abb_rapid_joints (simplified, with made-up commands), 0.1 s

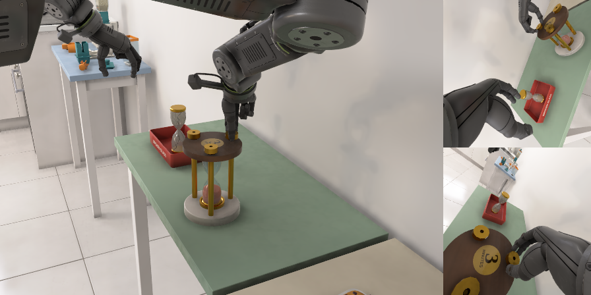R joints 77 47 -109 109 44 -35 43, 485 -112 176, 0 -1 -100, 74 67 0, 24, tips 11 21 105, 20 58 105, 5 57 105, -9 36 47, -18 35 43. L joints 68 69 -93 133 30 -55 36, 437 208 244, 20 24 -95, -77 64 0, 50, tips 13 -7 105, 20 -71 106, 5 -70 105, -8 -34 56, -18 -32 50. Torso joints 931. Base. Camera -128 -685 533, 65 63 -42, 70 -71 1
T_ROB_R: MoveAbsJ [77.0,47.3,-109.3,108.7,44.3,-34.9,42.5], v10, fine, tool0;
T_ROB_R: g_MoveTo 24.3;
T_ROB_R: Set_thumb [11.4,20.7,104.5];
T_ROB_R: Set_index [19.8,58.0,104.9];
T_ROB_R: Set_middle [5.5,57.2,104.9];
T_ROB_R: Set_ring [-8.8,36.2,46.7];
T_ROB_R: Set_little [-18.2,34.7,42.6];
T_ROB_L: MoveAbsJ [67.6,69.1,-93.3,133.3,29.7,-55.2,36.3], v10, fine, tool0;
T_ROB_L: g_MoveTo 50.4;
T_ROB_L: Set_thumb [12.9,-7.5,104.6];
T_ROB_L: Set_index [20.2,-70.8,105.5];
T_ROB_L: Set_middle [5.2,-70.2,105.4];
T_ROB_L: Set_ring [-8.0,-34.0,55.5];
T_ROB_L: Set_little [-17.7,-32.4,50.1];
Set_torso [930.8];
Set_base [0.0,0.0,0.0];

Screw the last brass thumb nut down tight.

T_ROB_R: MoveAbsJ [78.6,49.4,-108.2,112.2,44.0,-36.4,42.9], v150, fine, tool0;
T_ROB_R: g_MoveTo 33.9;
T_ROB_R: Set_thumb [12.4,14.7,104.5];
T_ROB_R: Set_index [19.8,64.0,104.9];
T_ROB_R: Set_middle [5.5,63.2,104.9];
T_ROB_R: Set_ring [-8.8,35.1,47.7];
T_ROB_R: Set_little [-18.2,34.7,43.6];
T_ROB_L: MoveAbsJ [67.6,69.0,-93.3,133.3,29.8,-55.2,36.3], v10, fine, tool0;
T_ROB_L: g_MoveTo 50.5;
T_ROB_L: Set_thumb [13.0,-7.6,104.6];
T_ROB_L: Set_index [20.2,-70.2,105.5];
T_ROB_L: Set_middle [5.2,-69.7,105.4];
T_ROB_L: Set_ring [-8.0,-34.1,55.6];
T_ROB_L: Set_little [-17.5,-32.4,50.2];
Set_base [0.1,0.0,0.0];
